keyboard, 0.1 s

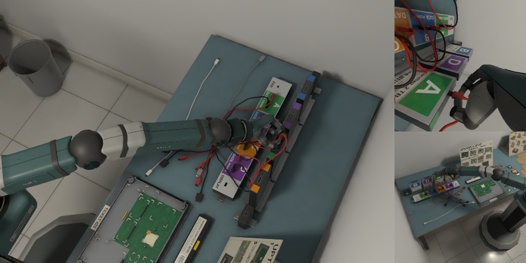R 171 1264 591, 73 57 -37, 46 -1 89, 2, tips 18 34 106, 18 58 108, 6 45 62. Base. Camera 1431, -7 89 45, 100 7 0

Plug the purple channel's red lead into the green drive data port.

> f1 x2
